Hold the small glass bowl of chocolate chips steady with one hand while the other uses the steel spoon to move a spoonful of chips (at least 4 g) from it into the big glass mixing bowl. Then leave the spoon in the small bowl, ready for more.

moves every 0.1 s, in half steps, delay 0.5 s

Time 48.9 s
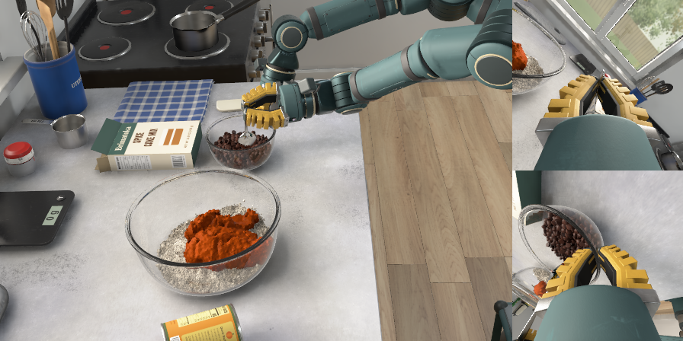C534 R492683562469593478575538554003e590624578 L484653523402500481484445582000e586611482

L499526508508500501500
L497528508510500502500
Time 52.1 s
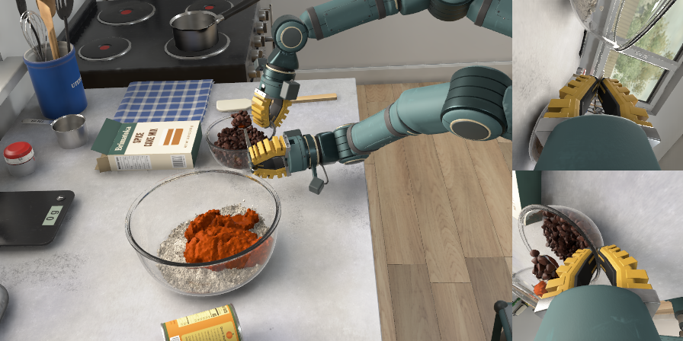C534 R492683562470593478575538554003e590624578 L485680519402500481503402483000e576630475

hold
L500490494
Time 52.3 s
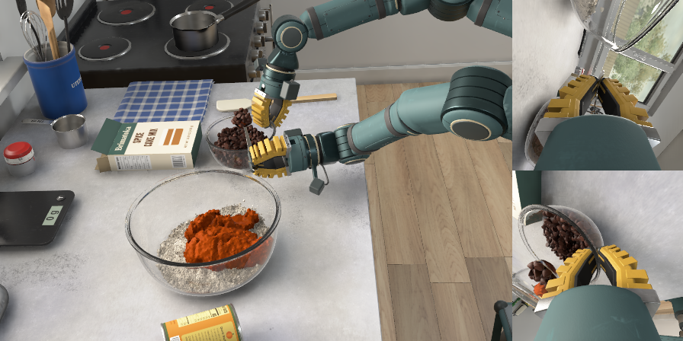C534 R492683562469593478575538554003e590624578 L485680519402500481504402481000e576630475

L501480485
L501468473
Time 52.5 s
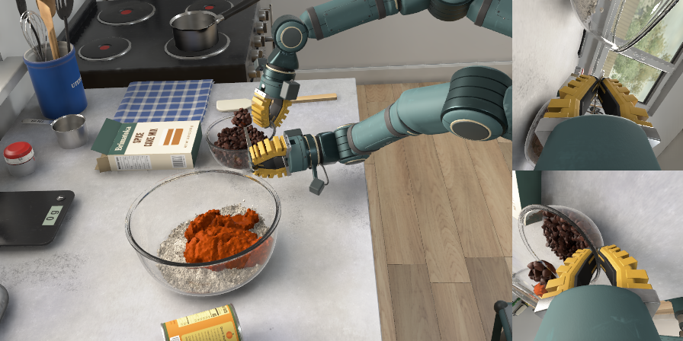C534 R492683562470593478575538554003e590624578 L485680519402500481504402481000e576630475

L500458464
L501446451
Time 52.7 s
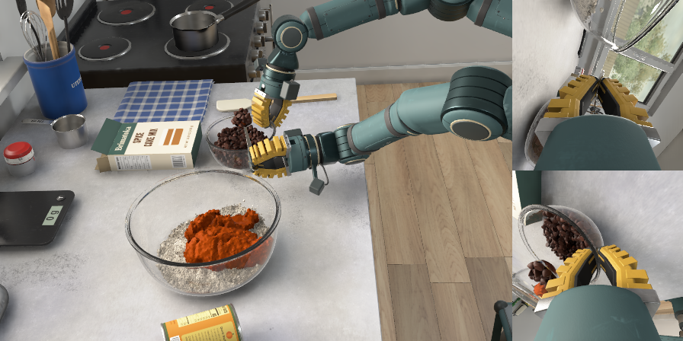C534 R492683562470593478575538554003e590624578 L485680519402500481504402481000e576630475

L503438439
L503440427
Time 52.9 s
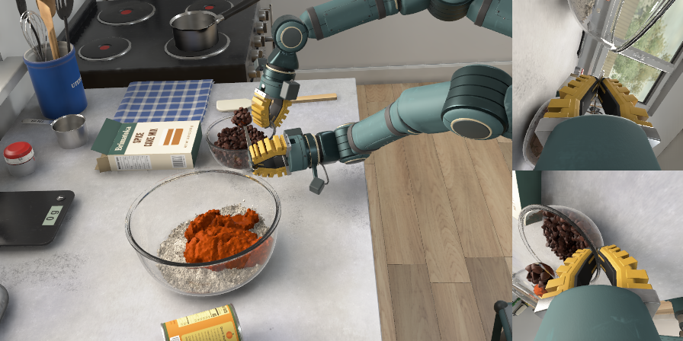C534 R492683562470593478575538554003e590624578 L485678518402500481504402481000e576629474

L504446420
L505460412
